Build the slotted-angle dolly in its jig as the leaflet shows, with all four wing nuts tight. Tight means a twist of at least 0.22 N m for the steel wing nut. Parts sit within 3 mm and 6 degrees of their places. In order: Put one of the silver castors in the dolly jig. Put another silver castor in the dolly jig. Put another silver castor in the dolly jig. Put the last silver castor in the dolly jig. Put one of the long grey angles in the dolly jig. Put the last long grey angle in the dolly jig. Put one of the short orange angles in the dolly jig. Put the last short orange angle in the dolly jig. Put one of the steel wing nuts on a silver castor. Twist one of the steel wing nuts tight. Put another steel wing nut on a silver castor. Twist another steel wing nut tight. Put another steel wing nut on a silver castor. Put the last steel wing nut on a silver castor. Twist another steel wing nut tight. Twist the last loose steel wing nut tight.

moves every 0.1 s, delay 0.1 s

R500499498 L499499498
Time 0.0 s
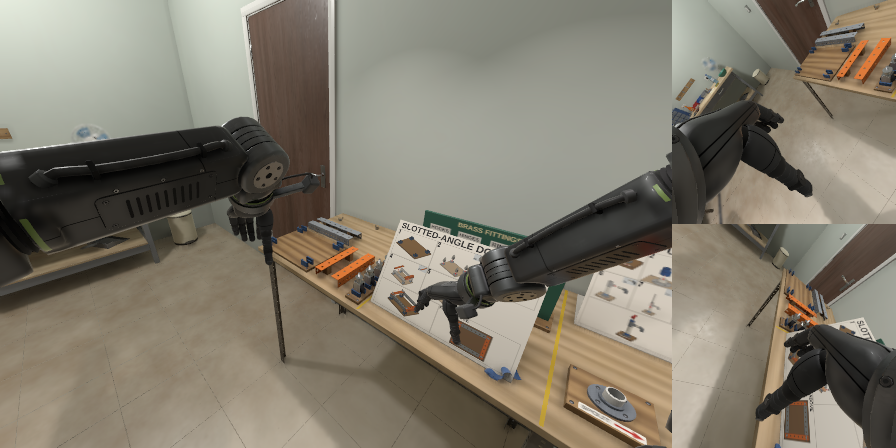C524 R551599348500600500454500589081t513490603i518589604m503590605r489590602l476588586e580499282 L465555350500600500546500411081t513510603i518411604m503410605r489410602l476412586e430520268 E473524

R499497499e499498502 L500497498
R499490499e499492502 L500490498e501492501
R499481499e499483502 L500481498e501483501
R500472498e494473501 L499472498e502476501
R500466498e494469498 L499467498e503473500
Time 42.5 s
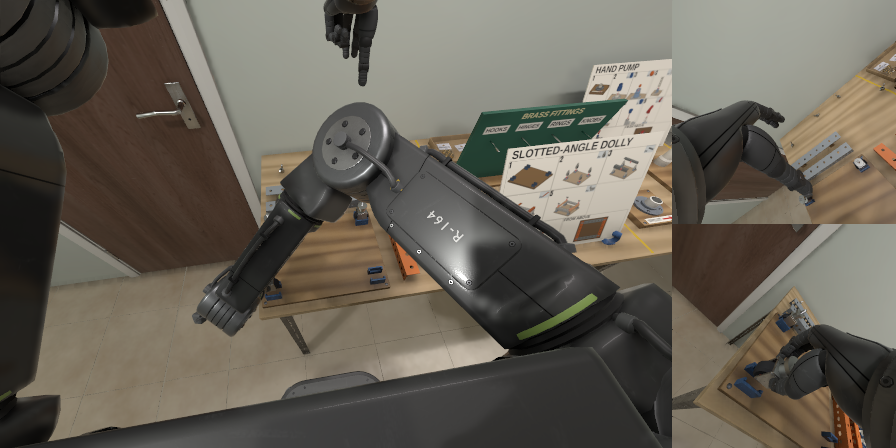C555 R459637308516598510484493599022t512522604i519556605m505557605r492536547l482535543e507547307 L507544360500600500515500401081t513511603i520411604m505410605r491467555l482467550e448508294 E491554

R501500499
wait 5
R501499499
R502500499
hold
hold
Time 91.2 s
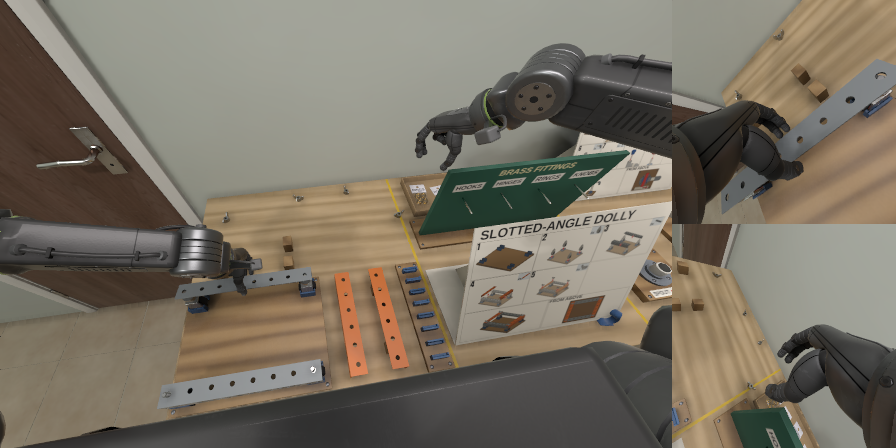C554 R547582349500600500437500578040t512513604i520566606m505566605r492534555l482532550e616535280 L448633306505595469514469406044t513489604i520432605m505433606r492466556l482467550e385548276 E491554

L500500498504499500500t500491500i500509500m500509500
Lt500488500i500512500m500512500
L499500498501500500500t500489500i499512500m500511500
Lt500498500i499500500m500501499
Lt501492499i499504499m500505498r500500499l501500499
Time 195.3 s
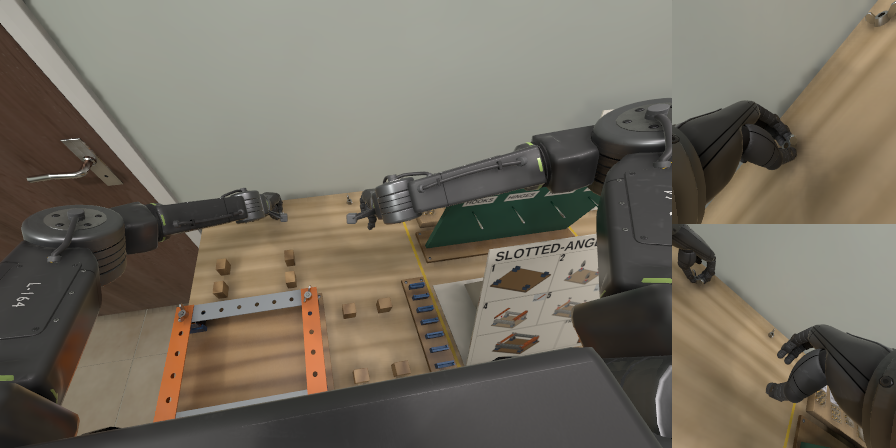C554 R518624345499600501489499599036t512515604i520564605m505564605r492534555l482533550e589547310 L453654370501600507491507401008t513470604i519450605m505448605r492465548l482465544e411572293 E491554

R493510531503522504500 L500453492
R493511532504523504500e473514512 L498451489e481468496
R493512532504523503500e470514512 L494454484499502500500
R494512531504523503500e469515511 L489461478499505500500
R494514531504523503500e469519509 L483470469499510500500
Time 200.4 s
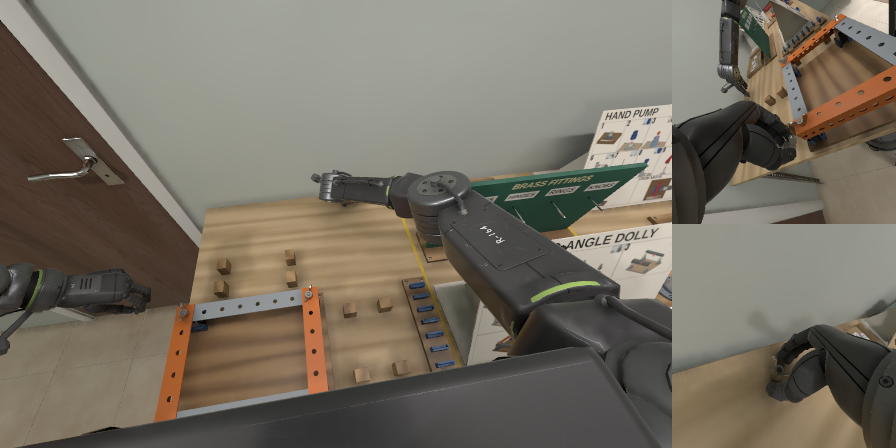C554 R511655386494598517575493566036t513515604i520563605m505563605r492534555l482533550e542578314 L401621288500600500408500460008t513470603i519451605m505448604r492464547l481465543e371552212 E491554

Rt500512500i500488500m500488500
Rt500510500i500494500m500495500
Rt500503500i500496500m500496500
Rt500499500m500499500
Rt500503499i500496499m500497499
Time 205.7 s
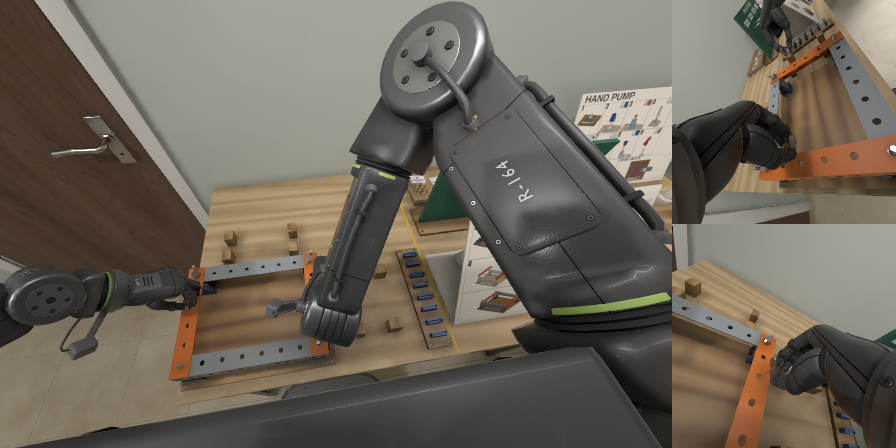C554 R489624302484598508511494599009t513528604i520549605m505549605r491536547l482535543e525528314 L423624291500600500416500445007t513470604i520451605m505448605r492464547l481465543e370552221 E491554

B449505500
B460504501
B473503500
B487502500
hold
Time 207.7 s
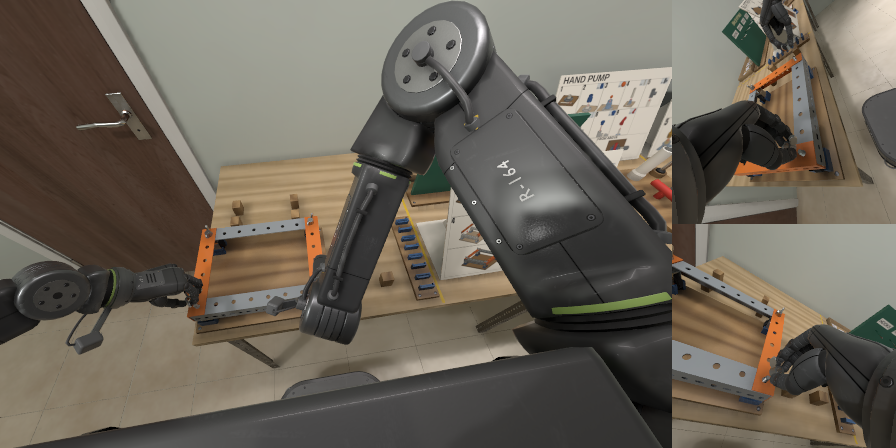C554 R489624302484598508511494599009t513528604i520549605m505549605r491536547l482535543e525528314 L423626293500600500417500445007t513470604i520451605m505448605r492464547l481465543e369552223 E491554

Lt500490497i499504498
hold
hold
hold
hold
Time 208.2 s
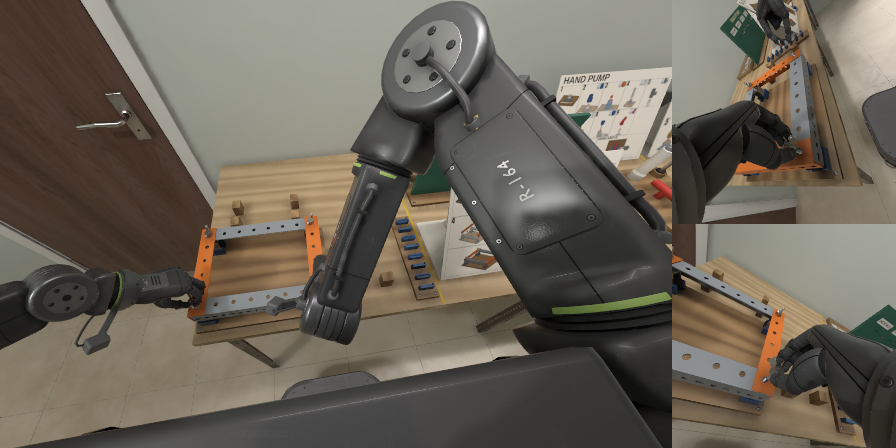C554 R489624302484598508511494599009t513528604i520549605m505549605r491536547l482535543e525528314 L423629293500600500417500444007t512470604i520452604m505448605r492464547l481465543e369552225 E491554

hold
L501501497503500500500
L501502496505500499500
L502504495505500499500
Ri500496499 L502504497
L502505498
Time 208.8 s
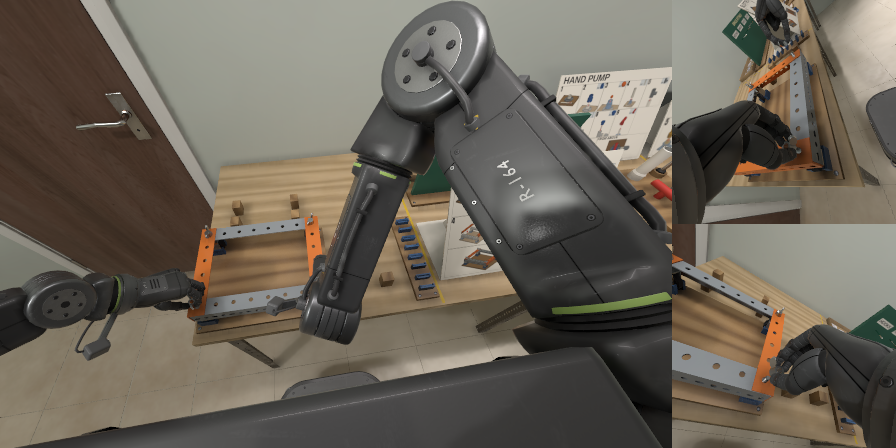C554 R489624302484598508511494599009t513528604i520549605m505549605r491536547l482535543e525528314 L423630293501600504417503444007t512470604i520452604m505448605r492464547l481465543e370552223 E491554

L501505499
L501505499
L501505499
hold
hold
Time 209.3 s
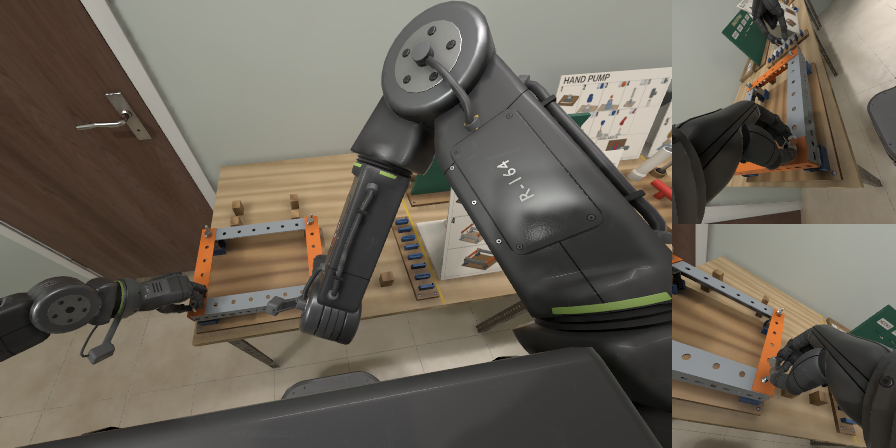C554 R489624302484598508511494599009t513528604i521549606m505549605r491536547l482535543e525528314 L423632292501600505417504445007t512470604i520452604m505448605r492464547l481465543e369553224 E491554

hold
hold
Lt502490496i499503499m500507497
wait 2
L501499500500508500500
L501499500500516500500
L500499500500523500500
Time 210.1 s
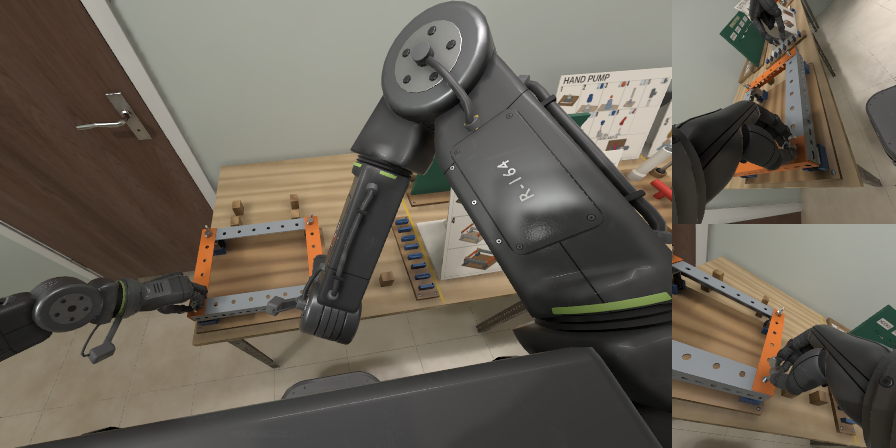C554 R489624303484598508511494599009t513528604i521549606m505549605r491536547l482535543e525528314 L423633293501600505415504448007t513470604i519452604m505448605r492464547l481465543e369553225 E491554

L500499500500525500500
L500499499500525500500t499490497
L501499499500525500500
L501499499500525500500
Rt502507498 L501499500500525500500
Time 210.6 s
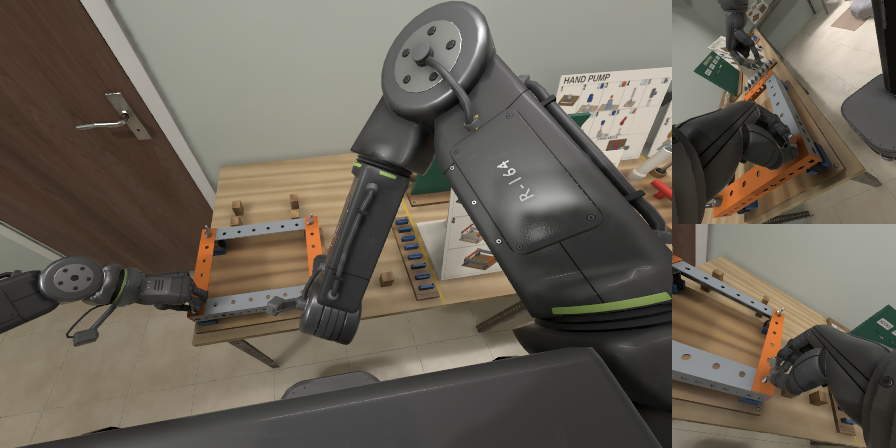C554 R489624302484598508511494599009t513528604i521549606m505549605r491536547l482535543e525528314 L423632292503600504402504482008t515470604i519451604m505449605r492464547l481465543e369553231 E491554

L501500500500525500500t497490497
L501499500500523500500
L501499499500516500500
hold
L501499499
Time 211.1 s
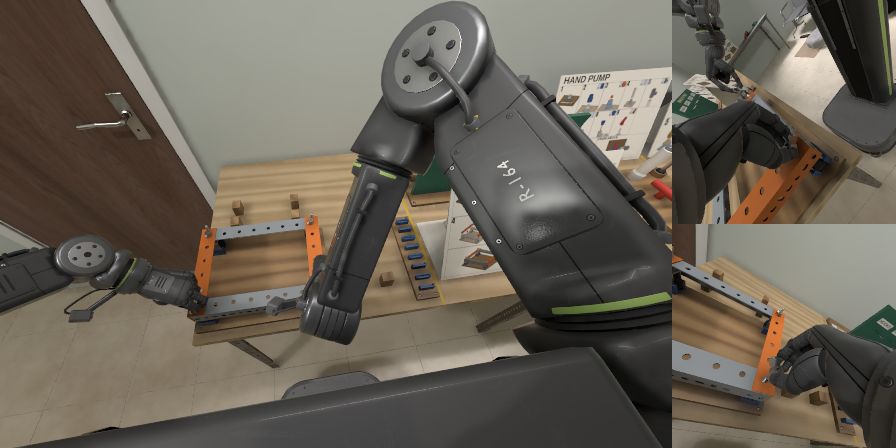C554 R489624302484598508511494599009t514527604i521549606m505549605r491536547l482535543e525528314 L423632293505600503401504513008t514470604i519451604m505449605r492464547l481465543e370553239 E491554

hold
hold
R500503502 Lt498495499i500502500m500503499
R500506504 L501498499t501500500i500501500m500501500
R500511503 L501489499t500501500i500499500m500499500
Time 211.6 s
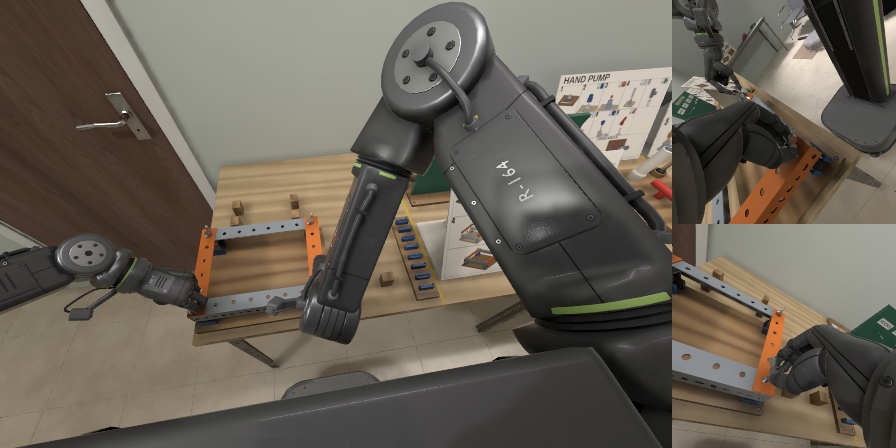C554 R489625303484598508511494599009t514527604i521549606m505549605r491536547l482535543e525528314 L423632293505600503401504514008t514471605i519451605m505449605r492464547l481465543e370553240 E491554

R501512501 L502479500t500499500i500500499m500500499
R501510499 L509473501500497501500t499500500i500499500m500499500
L518475502499493501500t499504500i500497500m500497500r500501501l500500501
L531486504499487502500t499510500i500490501m500491501
L541498506498482502500t499515500i500485501m500486501r500502505l500501503
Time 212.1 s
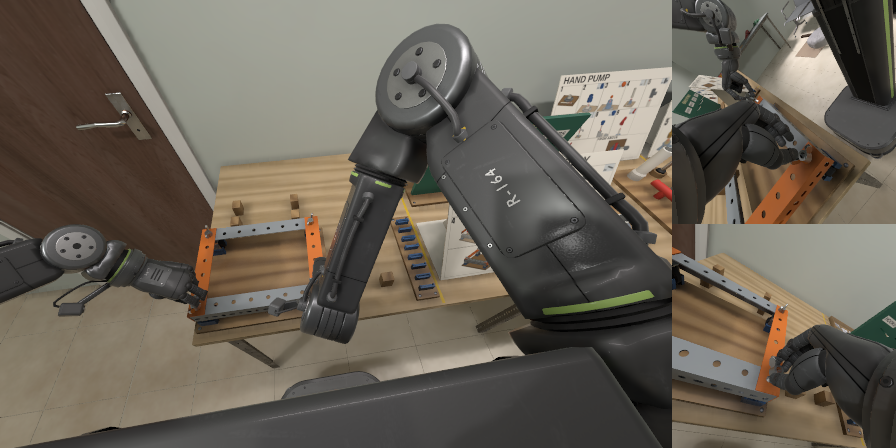C554 R489629303484598508511494599009t514527604i521549606m505549605r491536547l482535543e525532315 L426624293503600503401503510012t514473605i520449605m505447605r492464547l481465543e370552238 E491554

L544507506498481502500m501489501r500501504l501502504
L540511505498482502500m501494500r500501506l501501505
L528515503499488501500e505502523
L517519501r500501504
L508521500r500500502l500500501
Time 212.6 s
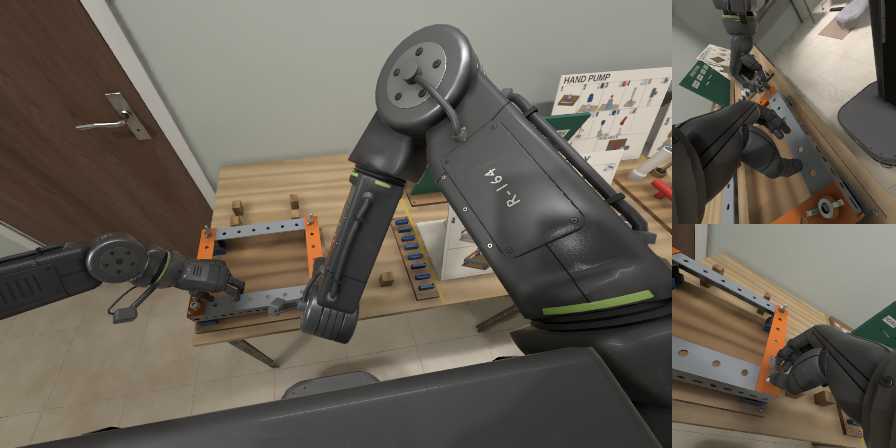C554 R489629303484598508511494599009t514527604i521549606m505549605r491536547l482535543e524532314 L441628296500600500401500486039t513486605i520435606m506435605r492466554l482467548e371552246 E491554

L504518500l500500501
L502514499
L501510499
L501509499
L501508499
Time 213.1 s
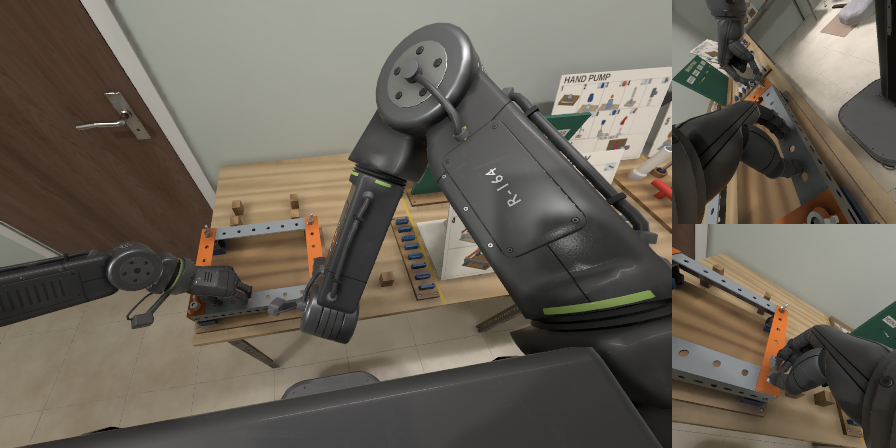C554 R489628303484598508511494599009t514527604i521549606m505549605r491536547l482535543e525532314 L442634296500600500401500485039t513487605i520435605m506435605r492466555l482467549e373554250 E491554

Ll500501501
Lm500499500
Lt500499500i501498500
Lm499498500
hold
Lt499499500
Lm500498501
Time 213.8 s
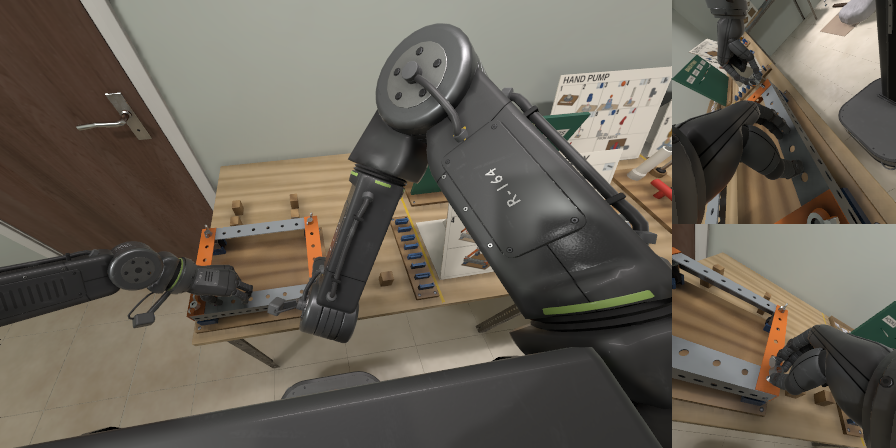C554 R489629304484598508511494599009t514527604i521549606m505549605r491536547l482535543e524532315 L442635296500600500401500485040t513487604i520435605m505435605r492466555l482468550e372554251 E491554

Li500498501
Rt500507498
hold
Li500497501
Lt498499501
Lm501498501
hold
R500500501 Lt498499500
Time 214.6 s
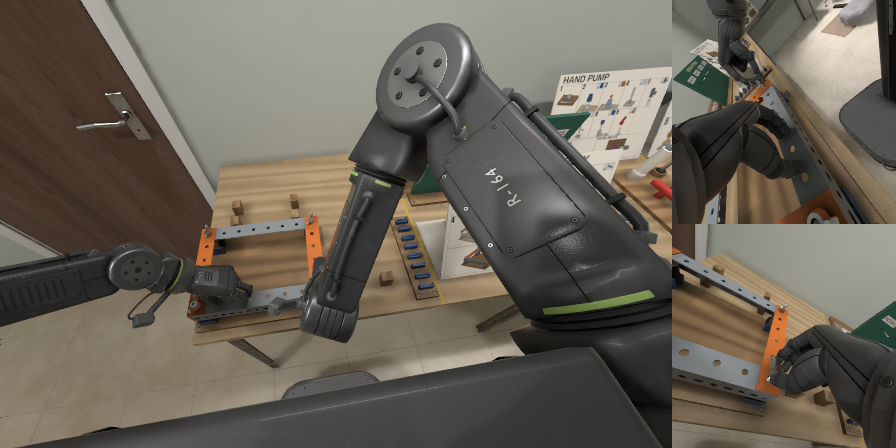C554 R489628304484598508511494599009t513528604i521549606m505549605r491536547l482535543e524532315 L442634297500600500401500485040t513487605i520435605m505434605r492466555l482468550e372554251 E491554

hold
L500508499500500500500i501496500
hold
hold
R501501500500500498500 Lm500499501
R501503500500500497500
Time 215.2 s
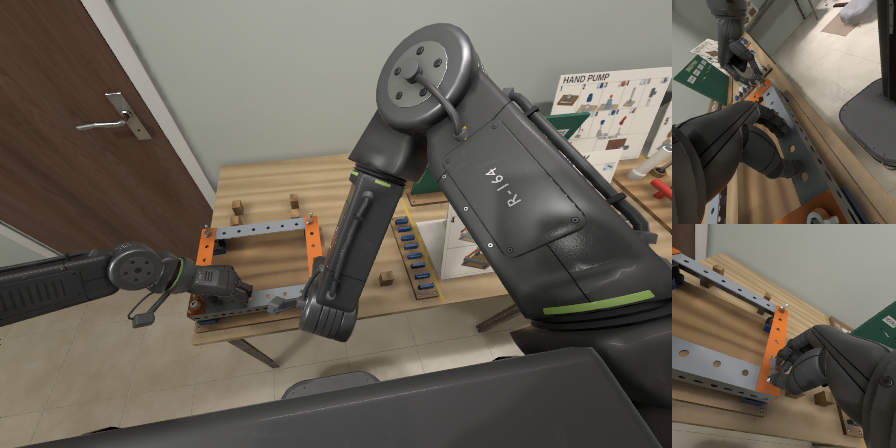C554 R488629304484598508511494599009t513528604i521549606m505549605r491536547l482535543e524532315 L442634297500600501401500485040t513487605i520435605m506434605r492466555l482468550e372554251 E491554

R501504499
R501504499 Li500496500
R501504500 Lt497499500
R501505500 Lm500500501
R501506500
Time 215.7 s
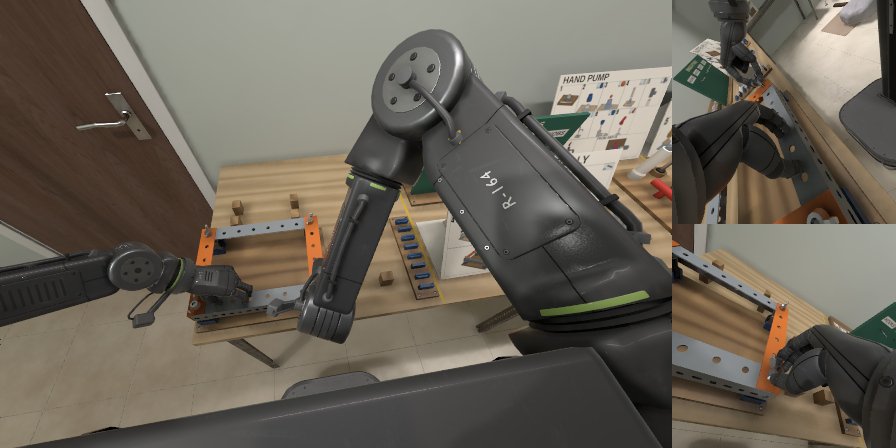C554 R489630304487599508511493599009t513528604i521549606m505549605r491536547l482535543e523533315 L442634297500600501401500485041t513487605i520433605m505434605r492466555l482468550e372554251 E491554

R500505500
R500504500 Li500499501
hold
hold
Ri499495498m500498499 Lt497498500i500500501
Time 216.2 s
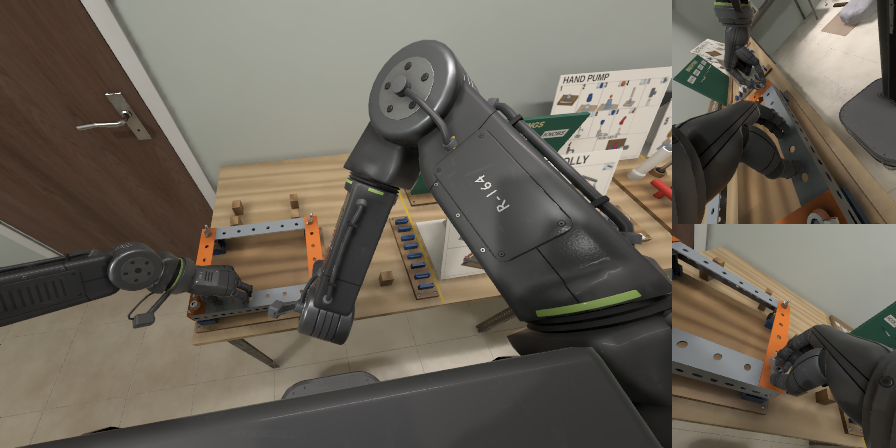C554 R489632304487599508511493599009t513527604i521549606m505549605r491536547l482535543e523535315 L442634297500600501401500485041t513488605i520433605m505434605r492466555l482468550e372554251 E491554

hold
Li499500500m500499501
Li500500499
hold
Li500501500
